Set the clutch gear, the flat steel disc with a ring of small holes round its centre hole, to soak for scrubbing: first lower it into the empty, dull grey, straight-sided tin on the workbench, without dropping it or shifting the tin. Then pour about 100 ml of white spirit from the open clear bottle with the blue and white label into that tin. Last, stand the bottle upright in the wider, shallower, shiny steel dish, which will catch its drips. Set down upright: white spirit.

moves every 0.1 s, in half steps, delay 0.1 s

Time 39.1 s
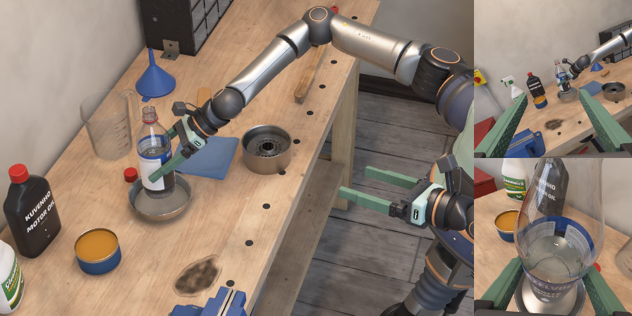C543 R435802571421557479475500597070e536749628 L541741496420514559560523576080e609793428

R500538500
R502534500500500498500
R502522500
R502514498e496498494
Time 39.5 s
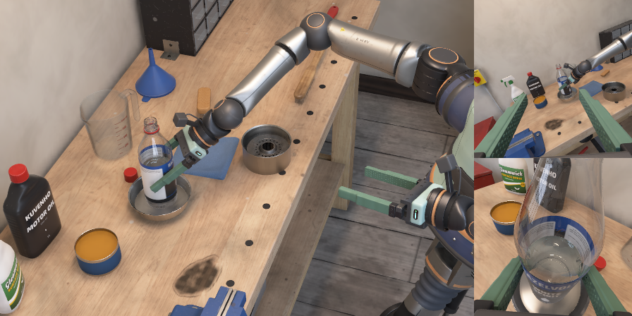C543 R435809571421558479475500597070e535751627 L541741496420514559560523576080e609793428

R500510500
hold
R502504502
hold
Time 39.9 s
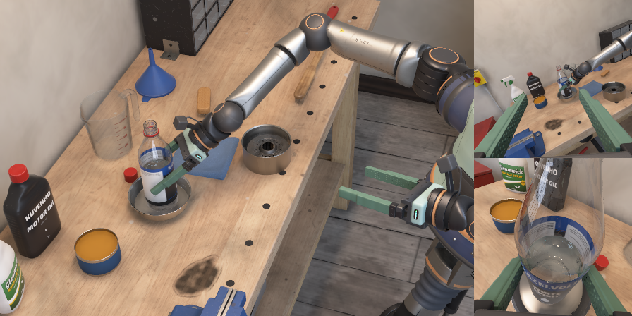C543 R435811571421557479474500597070e535751626 L541741496420514559560523576080e609793428

hold
R502504500500500500510
hold
hold
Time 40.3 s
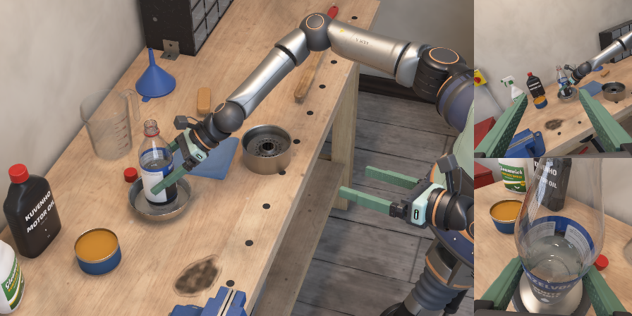C543 R435811571421557479475500597079e535752626 L541741496420514559560523576080e609793428

R498500500
R504496502
R514490504
R524480507
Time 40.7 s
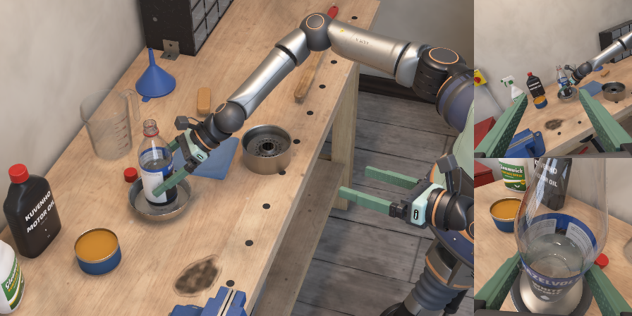C543 R436811571421557479475500597080e535752626 L541741496420514559560523576080e609793428

R534472507
R544466511
R554462513
R562454515500500498500
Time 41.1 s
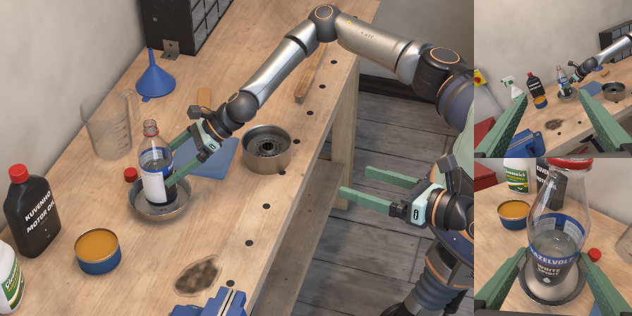C543 R446803574421557479474500597080e543751636 L541741496420514559560523576080e609793428

R568444518502500494500
R568440518502500492500
R562442515502500490500
R548456511502500490500
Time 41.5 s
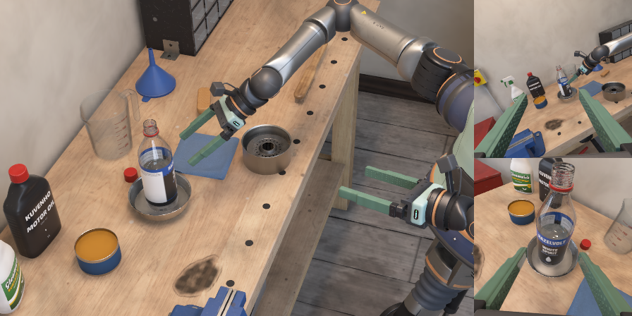C543 R459792578423561480474500597080e551751643 L541741496420514559560523576080e609793428

R532472507
R516484504500500496500
hold
R500498500
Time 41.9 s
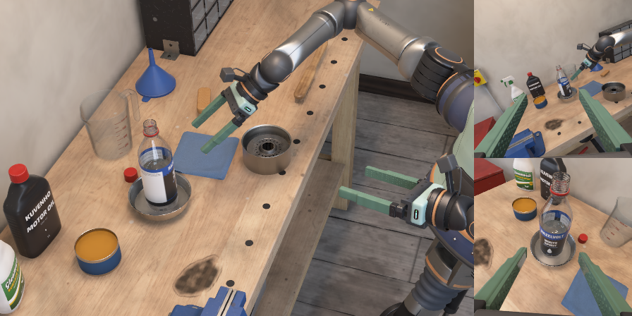C543 R465787579426564480474500597080e555751646 L541741496420514559560523576080e609793428

hold
hold
hold
hold
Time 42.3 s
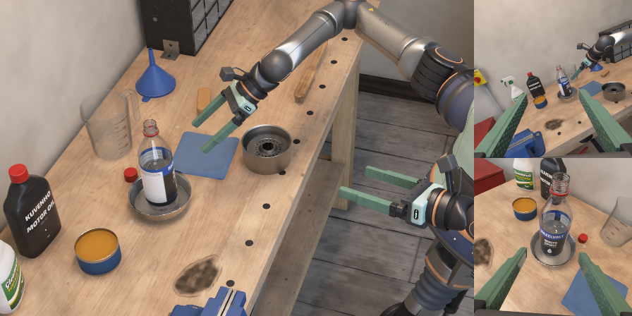C543 R465787579426564480474500597080e555751646 L541741496420514559560523576080e609793428

R498500500
hold
hold
hold
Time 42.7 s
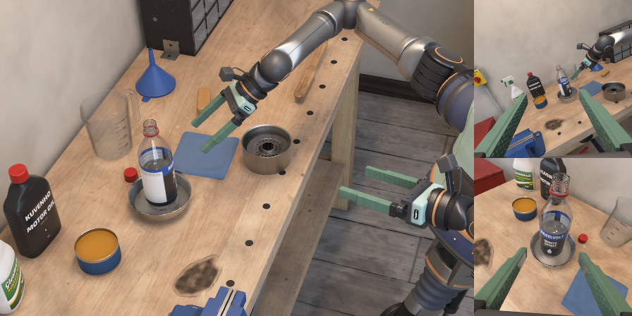C543 R465787579426564480474500597080e555751646 L541741496420514559560523576080e609793428

hold
hold
hold
hold
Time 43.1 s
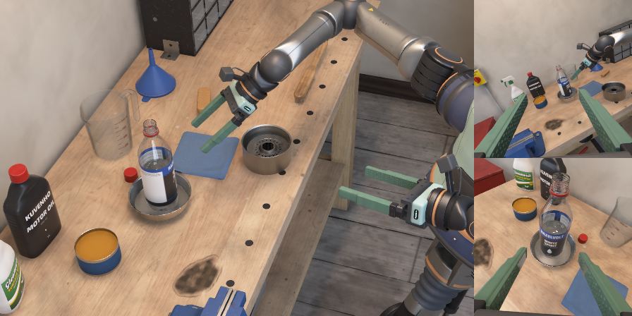C543 R465787579426564480474500597080e555751646 L541741496420514559560523576080e609793428

hold
hold
hold
hold
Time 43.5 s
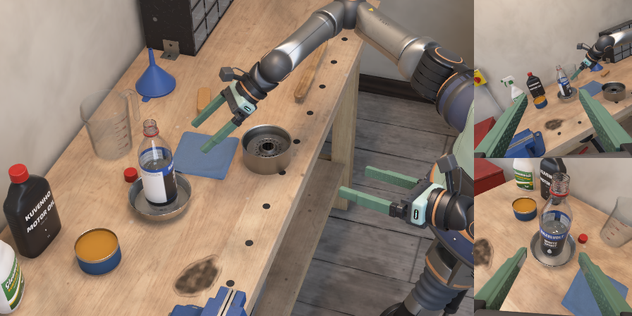C543 R465787579426564480474500597080e555751646 L541741496420514559560523576080e609793428

hold
hold
hold
hold
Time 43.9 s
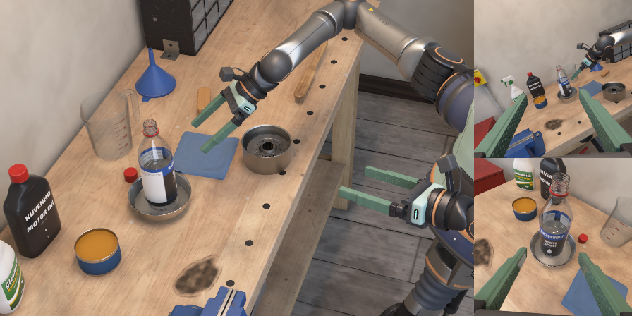C543 R465787579426564480474500597080e555751646 L541741496420514559560523576080e609793428

done
